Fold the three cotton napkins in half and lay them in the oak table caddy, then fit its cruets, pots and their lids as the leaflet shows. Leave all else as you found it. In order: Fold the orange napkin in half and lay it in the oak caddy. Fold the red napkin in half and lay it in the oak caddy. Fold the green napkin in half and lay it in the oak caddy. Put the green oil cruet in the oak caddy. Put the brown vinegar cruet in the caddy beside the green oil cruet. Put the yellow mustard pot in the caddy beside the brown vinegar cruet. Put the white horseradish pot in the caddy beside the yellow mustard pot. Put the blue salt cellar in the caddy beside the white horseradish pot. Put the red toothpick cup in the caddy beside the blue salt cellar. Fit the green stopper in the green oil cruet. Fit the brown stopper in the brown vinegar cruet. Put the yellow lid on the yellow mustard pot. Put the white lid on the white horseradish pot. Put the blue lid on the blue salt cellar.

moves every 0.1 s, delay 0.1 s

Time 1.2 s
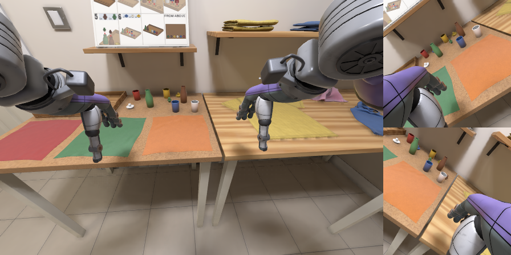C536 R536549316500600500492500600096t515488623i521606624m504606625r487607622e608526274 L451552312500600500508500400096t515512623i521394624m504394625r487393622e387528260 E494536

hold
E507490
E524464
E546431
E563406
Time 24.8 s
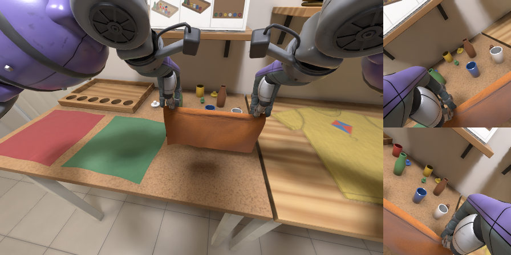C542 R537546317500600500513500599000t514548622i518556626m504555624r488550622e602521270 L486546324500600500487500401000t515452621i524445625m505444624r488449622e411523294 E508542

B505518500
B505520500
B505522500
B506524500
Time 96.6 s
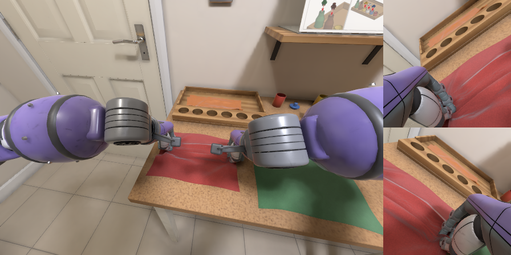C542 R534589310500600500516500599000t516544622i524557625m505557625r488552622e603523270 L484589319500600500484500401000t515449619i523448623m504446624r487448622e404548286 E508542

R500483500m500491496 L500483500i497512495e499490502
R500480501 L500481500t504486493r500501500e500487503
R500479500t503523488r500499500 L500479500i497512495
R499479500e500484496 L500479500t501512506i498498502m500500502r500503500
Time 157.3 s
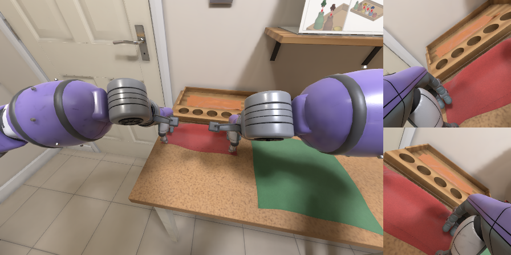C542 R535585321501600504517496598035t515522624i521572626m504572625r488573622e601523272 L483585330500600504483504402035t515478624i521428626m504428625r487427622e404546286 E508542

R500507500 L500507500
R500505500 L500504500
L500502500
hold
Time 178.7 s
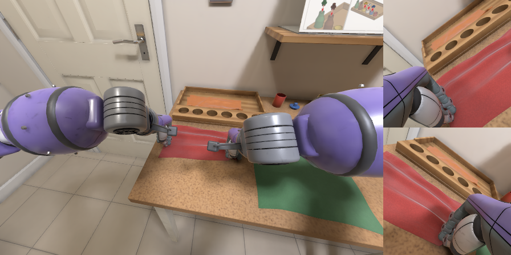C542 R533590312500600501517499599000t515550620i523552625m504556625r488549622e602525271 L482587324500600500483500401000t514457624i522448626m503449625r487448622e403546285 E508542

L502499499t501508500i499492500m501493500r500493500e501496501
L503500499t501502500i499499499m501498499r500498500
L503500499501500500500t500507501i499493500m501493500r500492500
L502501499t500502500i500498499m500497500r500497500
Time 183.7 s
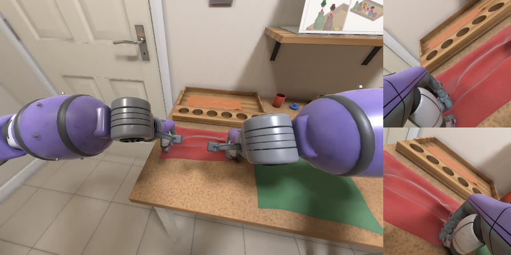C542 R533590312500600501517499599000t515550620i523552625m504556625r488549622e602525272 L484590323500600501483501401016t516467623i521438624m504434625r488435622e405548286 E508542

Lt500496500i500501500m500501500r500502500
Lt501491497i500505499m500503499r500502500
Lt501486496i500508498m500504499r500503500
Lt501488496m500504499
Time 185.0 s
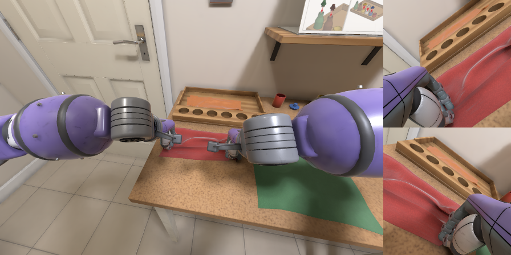C542 R533590312500600501517499599000t515550620i523552625m504556625r488549622e602525272 L484590323500600501483501401000t516456621i521443624m504443623r488443622e405548286 E508542

Lt503478489i499516493m500504498r500502500
Li499517493m500505498
Lt503477488r500502500
Li500518493
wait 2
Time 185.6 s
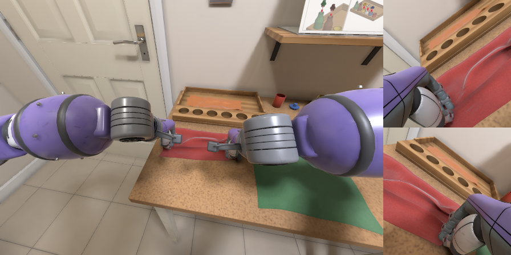C542 R533590312500600501517499599000t515550620i523552625m504556625r488549622e602525272 L484590323500600501483501401000t515455621i522443625m504445623r488447622e405548286 E508542

Lm501505499r500501500
Lm501505498
hold
Lt503478489i496517493m500506498
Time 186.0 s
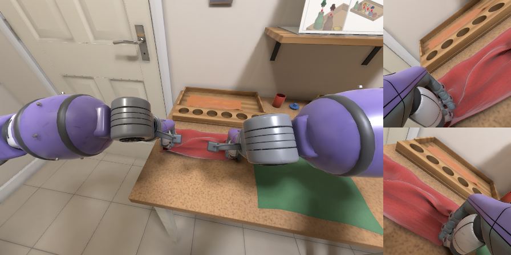C542 R533590312500600501517499599000t515550620i523552625m504556625r488549622e602525272 L484590323500600501483501401000t515454621i523445625m504445623r488448622e405548286 E508542

hold
hold
Lt506477488i500519492r500501500
Lm501507497
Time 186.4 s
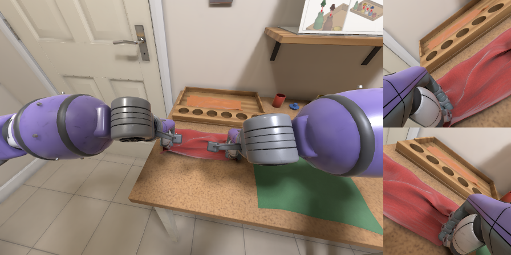C542 R533590312500600501517499599000t515550620i523552624m504556625r488549622e602525272 L484590323500600501483501401000t512454621i518443625m503445624r488448622e405548286 E508542

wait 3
R501502500 L499501500
R501500500 L499499501
R500497501 L500496501499500500500
R500494502499500500500 L501492501
R499490502 L502489501
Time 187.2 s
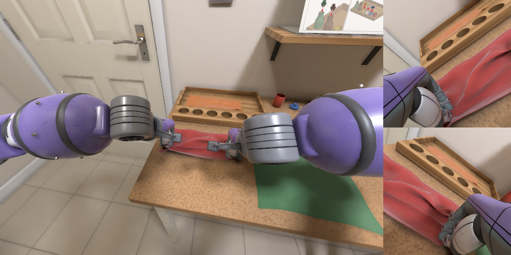C542 R533590312500600501517499599000t514550620i523552624m504556625r488549622e602525271 L484589323500600501483501401000t512454621i518443625m504445624r488449622e405548286 E508542

R499487502 L501488501
R500486503 L501487501r500501500
R500486503 L501486502
R500487503 L501487502
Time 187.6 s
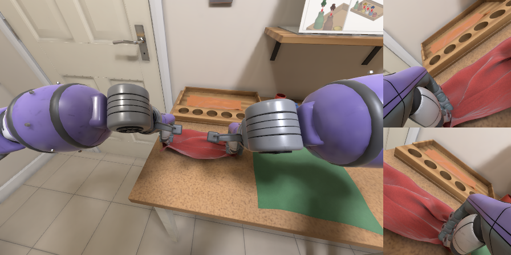C542 R533585313500600500517500599000t514550620i523552624m504556625r488549622e601522271 L485584323500600501483501401000t512454621i518444625m504444624r488449622e405545287 E508542

R500486503e499489498 L501488502e500497502
R500486503 L501488502e502491503
R500486503 L501488502
R500486503 L501488502
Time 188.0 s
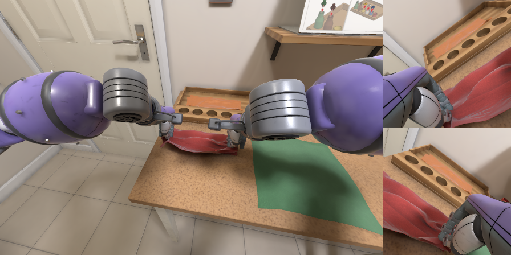C542 R533579314500600500517500599000t514550620i523552624m504556625r488549622e601518270 L485579324500600501483501402000t512454621i518444625m504444624r488449622e406543288 E508542

R501486503 L500488502
R501486502 L500488502
R500486503 L501489502
R500489503 L501491502
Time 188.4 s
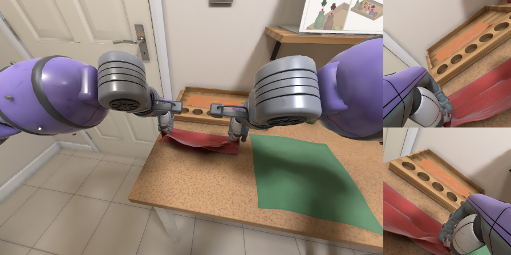C542 R533572316500600500517500599000t514550620i523552624m504556625r488549622e601515269 L485574325500600500483500401000t512454621i518444625m504444624r488449622e407540289 E508542

R500491502 L500493502
R500494501 L500495501
R500496501 L500497501
hold
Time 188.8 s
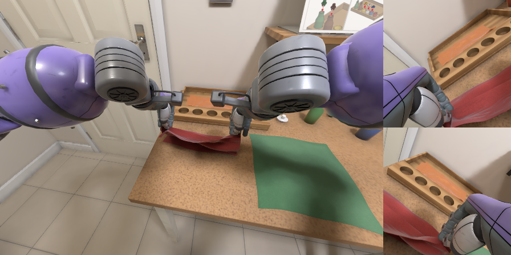C542 R533568316500600500517500599000t514550620i523552624m504556625r488549622e601513269 L485570326500600501483500402000t512454621i518444625m504444624r488449622e408538290 E508542

hold
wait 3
R500499500 L500499500
R500496500 L500496500
R501492501501500500500 L500492501
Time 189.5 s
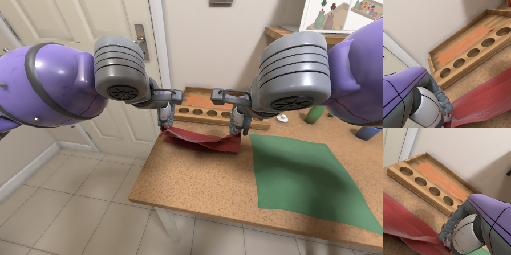C542 R533568317500600500517500599000t514550620i523552624m504556625r488549622e601513269 L485570326500600500483500402000t512454621i518444625m504444624r488449622e408538290 E508542

R501489502 L501489502501500500500
R502484504502500499500 L501485503502500500500
R502481505503500499500 L501481503503500499500
R501480504503500500500 L501480504503499499500m501508496
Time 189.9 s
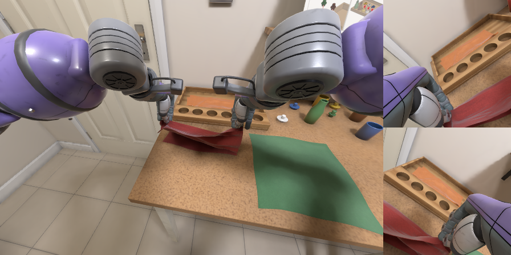C542 R534562318501600503517497599000t514550620i523552624m504556625r488549622e601511268 L486564327500600502483502402000t511454621i518443626m504444625r488449622e408536291 E508542

R501480504503501500500e499489496 L502480504503499500500i502520491
R502480505503501499500e500487495 L502480505503500500500
R502481506503500499500e500491496 L501480505503500500500
R502481506503499499500e500499499 L501481505503500500500
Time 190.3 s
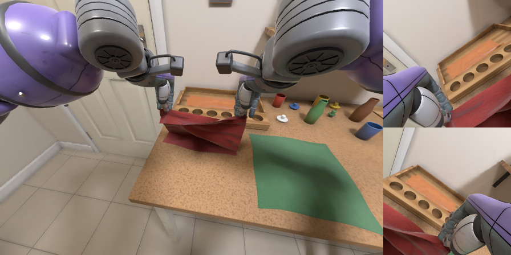C542 R534554320501600507517493598000t514550620i523552624m504556625r488549622e601507266 L486556329501600507483507402000t511454621i517443625m504444625r488449622e410533292 E508542

R502480506504500499500e501503501 L502480505504500499500
R502480506504500500500e500501500 L503480506504500499500
R502481506503500500500 L502482506504500499500
R503482506503500499500 L502482506504500500500e503489501
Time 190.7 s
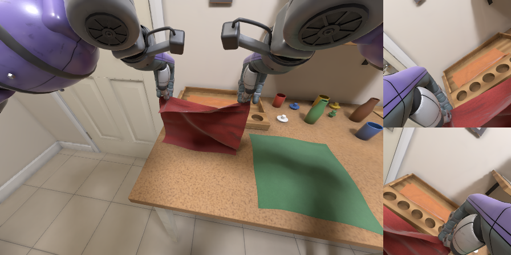C542 R535545323502599512517488598000t514550620i523552624m504556625r488549622e601507266 L488547331502599512483513402000t512454622i517443625m504444625r488449622e411529293 E508542

R502481507504500499500 L502481507504500500500
R502481508505500499500e499500501 L502481508504500499500
R503482508505500499500e498505504 L502482508504500499500
R503482508504500499500 L502482508504500500500
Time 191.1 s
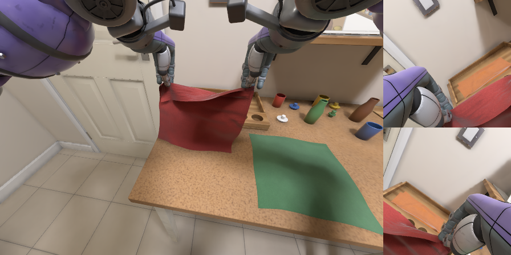C542 R537537326503598518517482597000t514550620i523552624m504556625r488549622e601505265 L488539335503598518484518403000t512454622i517443625m504444625r488449622e413525293 E508542

R502482508504500499500 L503481508505500500500
R502485507504500500500 L502485507504500499500
R502488505504500500500 L501489505503500500500
R502492504 L501492504502500500500
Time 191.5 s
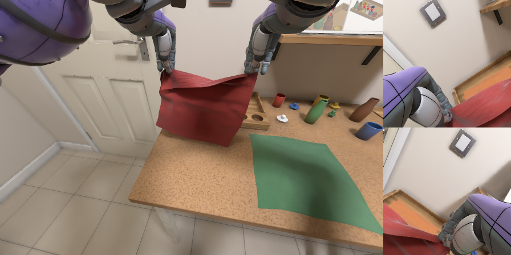C542 R537530329504597524516476596000t514550620i523552624m504556625r488549622e600505266 L489532338504597524483524404000t513454622i517443626m504445624r488449622e414523294 E508542

R501495503 L501494502
R500498501501500500500 L501497501501500500500
hold
hold
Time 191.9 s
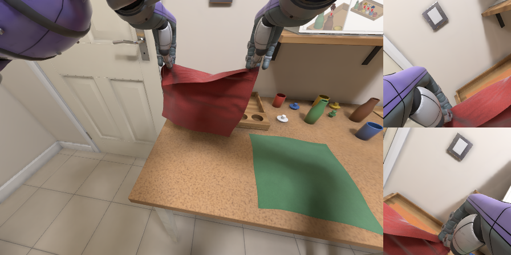C543 R538528330504597526516474595000t514550620i523552624m504556625r488549622e600504265 L490530339504597526483526405000t513454622i517443625m504445624r488449622e415522294 E508542

hold
hold
hold
hold
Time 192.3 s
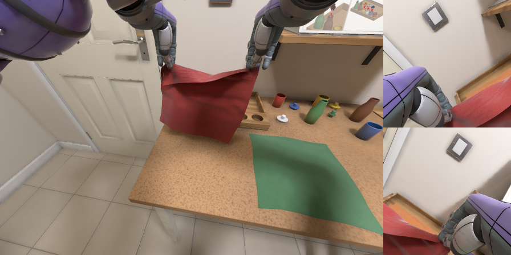C542 R538528330504597526516474595000t514550620i523552624m504556625r488549622e600504265 L490530339504597526483526405000t513454622i517443625m504445624r488449622e415522294 E508542

hold
hold
hold
hold
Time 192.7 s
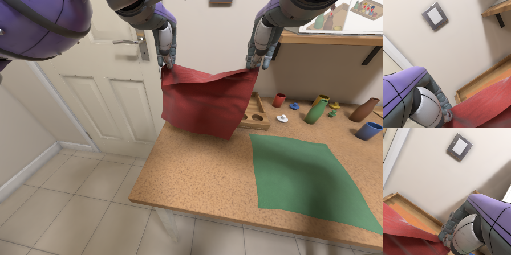C542 R538528330504597526516474595000t514550620i523552624m504556625r488549622e600504265 L490530339504597526483526405000t513454622i517443625m504445624r488449622e415522294 E508542

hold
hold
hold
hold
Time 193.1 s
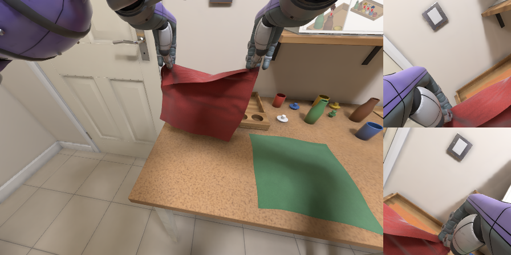C542 R538528330504597526516474595000t514550620i523552624m504556625r488549622e600504265 L490530339504597526483526405000t513454622i517443625m504445624r488449622e415522294 E508542

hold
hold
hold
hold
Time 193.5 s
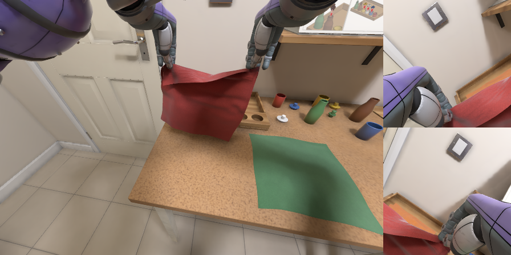C542 R538528330504597526516474595000t514550620i523552624m504556625r488549622e600504265 L490530339504597526483526405000t513454622i517443625m504445624r488449622e415522294 E508542

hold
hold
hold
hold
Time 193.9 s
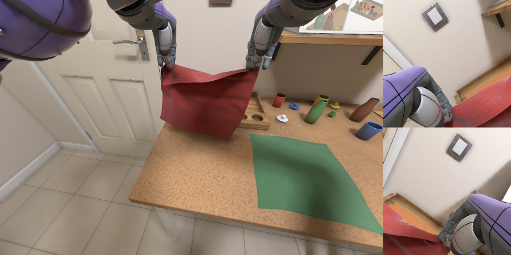C542 R538528330504597526516474595000t514550620i523552624m504556625r488549622e600504265 L490530339504597526483526405000t513454622i517443625m504445624r488449622e415522294 E508542

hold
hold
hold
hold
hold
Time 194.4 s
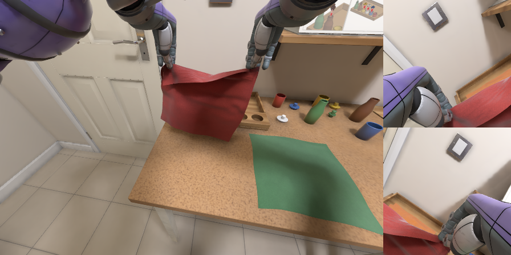C542 R538528330504597526516474595000t514550620i523552624m504556625r488549622e600504265 L490530339504597526483526405000t513454622i517443625m504445624r488449622e415522294 E508542

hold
R501499501 L500500501
R503497502 L501500502
R507494502 L502501503501500499500
R510492504501500500500 L504501505
R512490506502500499500 L505500507502500500500
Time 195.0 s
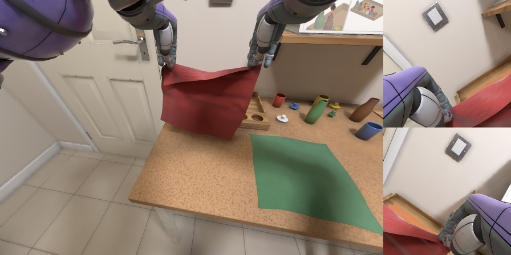C542 R540527331504597526516474595000t514550620i523552624m504556625r488549622e601504264 L490530340505596526484526405000t513454622i517443625m504445624r488449622e416522294 E508542

R514488509503500499500e505504497 L505500510503500500500
R513489510504500500500e504510501 L505500511503500500500
R510493511503500500500 L505500512503500499500
R507496513503500499500 L504500514504500499500
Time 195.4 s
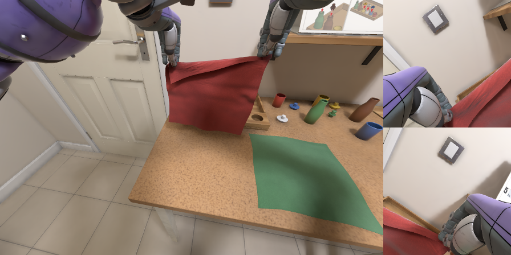C542 R545522334505595529516470594000t514550620i523552624m504556625r488549622e603506263 L492530344505596529484530406000t514454622i517443625m504445624r488449622e417522295 E508542

R504498514504500499500 L502501514504500499500
R503499516504500499500 L501501515504500499500
R503500516504500499500 L502502517504500499500
R503501518504500499500 L502502518504500500500e502500501
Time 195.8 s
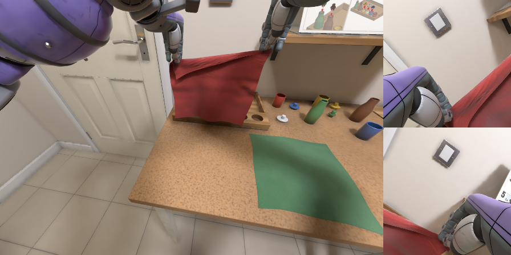C542 R547521341506594534516465593000t514550620i523552624m504556626r488549622e603507265 L494530350506594534484535408000t514454622i517443625m504445624r488449622e419524296 E508542

R503501519505500500500 L502503519504500500500
R503500517504500500500 L502502516504500499500
R502500513503500499500 L502502513504500499500
R501500509502500499500 L501501509
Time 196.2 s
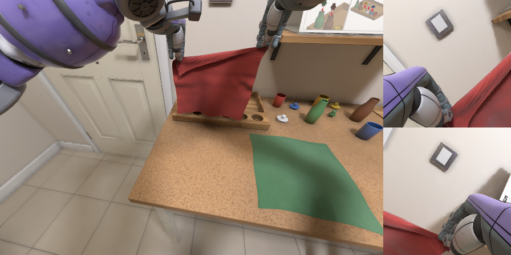C542 R548521348506592539515460590000t514551620i523552624m504556626r488549622e602509266 L495531357507592539484540410000t514454622i517443625m504445624r488449622e420525297 E508542

R500500505502500500500 L500501506
L500500503
R501500501 L500500501501500500500
hold
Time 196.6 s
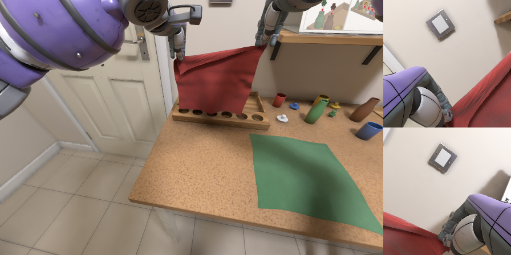C542 R548521351507591542515458589000t514551620i523552624m504556626r488549622e601510267 L495531360507591541484542410000t514454622i517443625m504445624r488449622e420526297 E508542

hold
hold
hold
hold
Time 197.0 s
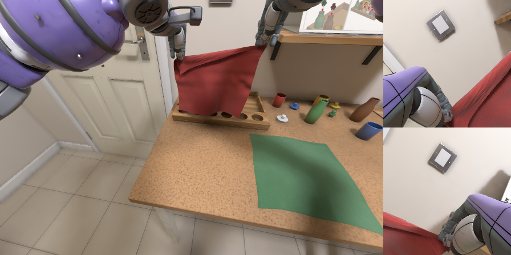C542 R549521351507591542515458589000t514551620i523552624m504556626r488549622e601510267 L495531360507591542484542411000t514454622i517443625m504445624r488449622e420526297 E508542

hold
hold
hold
hold
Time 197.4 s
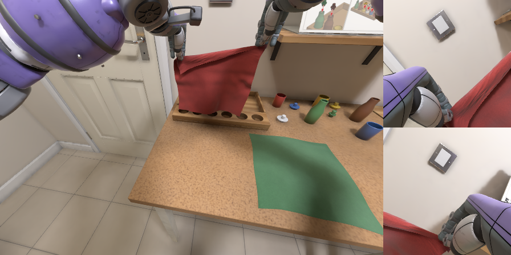C542 R549521351507591542515458589000t514551620i523552624m504556626r488549622e601510267 L495531360507591542484542411000t514454622i517443625m504445624r488449622e420526297 E508542

hold
R500501501 L500500502
R501501503 L500501503
R501503507501500500500 L501503506501500500500
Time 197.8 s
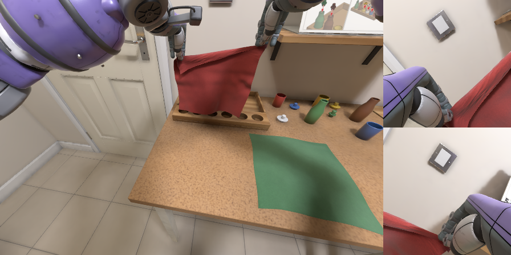C542 R549521351507591542515458589000t514551620i523552624m504556626r488549622e601510267 L495531361507591542485542411000t514454622i517443625m504445624r488449622e420526297 E508542

R501504510502500500500 L501505510
R502506513502500499500 L501506514502500499500
R503507515502500499500 L502507516503500499500
R503508517503500500500 L502508517503499500500
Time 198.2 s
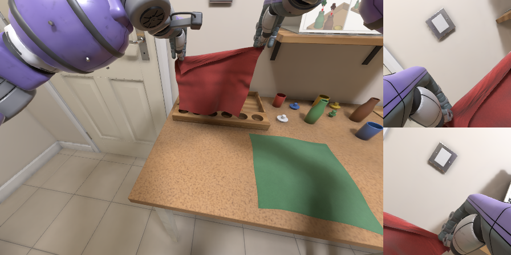C542 R549523355507590543515456589000t514551620i523552624m504556626r488549622e600511269 L496533365508590543485544411000t514454622i517443625m504445624r488449622e421527298 E508542

R502508517503500500500 L502509517503500500500
R502508517503500500500 L502509517503500499500
R502509516503500499500 L502509516503500499500
R503509516503500499500 L502509516503500500500e504503502
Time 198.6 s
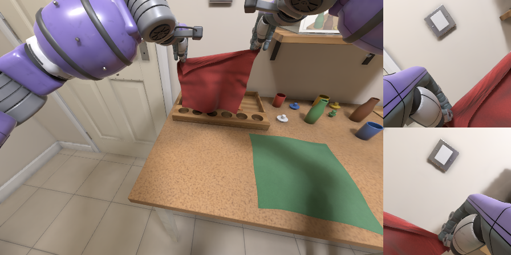C542 R550526363507588547515453587000t514551620i523552624m504556626r488549622e599514271 L497536372508588547485548413000t514454622i517443625m504445624r488449622e423530299 E508542

R503508517503500500500 L502509517503500500500
R502508517503500500500 L502508517503500499500
R502507517504500499500 L502508517503500499500
R503507517504500499500 L502507517503500500500
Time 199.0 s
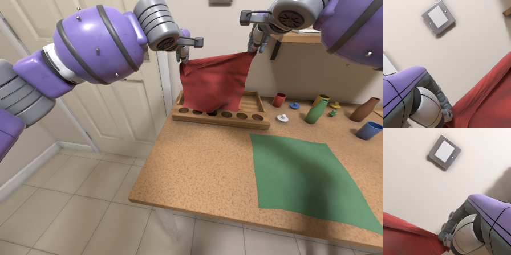C542 R551529370508586550514449585000t514551620i523552624m504556626r488549622e597517273 L498540379508586550486551415000t514454622i517443625m504445624r488449622e425532300 E508542

R503507516503500500500 L502506516503500500500
R502506514502500500500 L501505514503500499500
R502505511502501500500 L501505511503500499500
R501503508 L501503508
